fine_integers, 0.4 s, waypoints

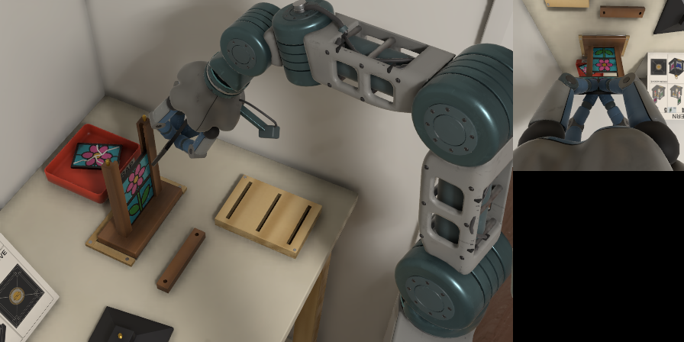R 575 -88 258, 47 15 -87, 37 86 35, 9, tips 0 -14 156, 14 0 156, 0 14 156, -14 0 156. Base. Camera -13 368 1064, 43 -46 -77, -72 -69 1
57530,-8813,25828,6294,26066,3675,887,0,-1406,15591,1422,0,15586,0,1381,15583,-1394,0,15590,0,0,0

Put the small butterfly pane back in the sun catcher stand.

62283,-4952,28719,6432,26845,3095,0,0,-624,15191,122,-100,14927,0,60,14877,1,-100,14793,1,-2,4
